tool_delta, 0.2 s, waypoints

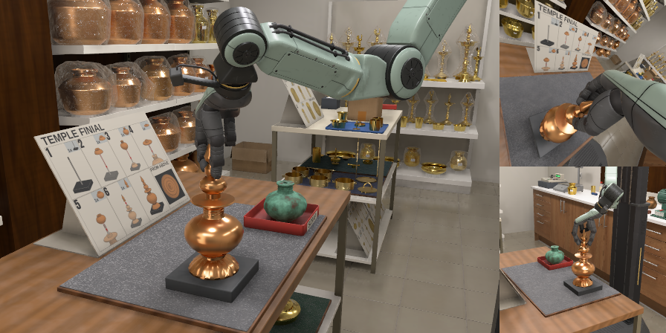R -67 228 854, 0 100 0, -28 0 96, 30, tips 20 30 149, 31 79 150, 8 79 150, -13 51 68. Camera 476, 0 26 97, 100 -1 0

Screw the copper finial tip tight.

R500500501500500499507t500499500i499505499m500505500r500497508
